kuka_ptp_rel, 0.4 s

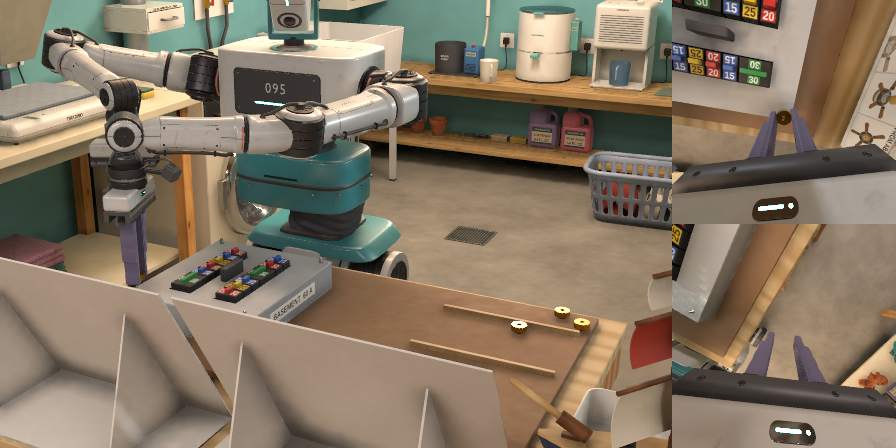R joints 114 58 -112 128 -81 81 -139, 353 -228 112, 0 0 -100, 44 -90 0, 36. L joints 88 -10 -82 42 -98 94 160, 556 -50 103, 0 0 -100, 95 33 0, 26. Torso joints 346. Base. Camera 1746 979 749, -83 -44 -34, -46 89 -1

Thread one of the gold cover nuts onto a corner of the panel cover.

L: PTP_REL {A1 -1.32, A2 -0.28, A3 -0.68, A4 -0.61, A5 -0.56, A6 -1.36, A7 -0.32}
L: GRIP(0.1)
